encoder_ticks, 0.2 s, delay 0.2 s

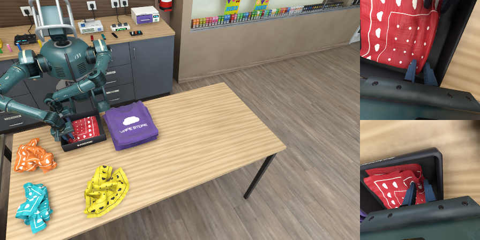R joints 94 34 -113 96 -78 64 56, 451 -117 30, -10 16 -98, 0 -99 -17, 20. L joints 93 -15 -110 89 90 -80 103, 325 -115 30, 11 17 -98, 0 -99 -17, 20. Torso joints 352. Base. Camera 1478 75 1102, -61 33 -72, 43 90 6
3119,2433,767,3136,1165,2781,2686,20,3106,1877,802,3056,3067,1132,3219,20,352,0,0,2048

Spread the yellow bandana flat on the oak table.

3162,2420,753,3143,1184,2810,2703,20,3133,1894,821,3081,3083,1144,3221,20,351,0,0,2048
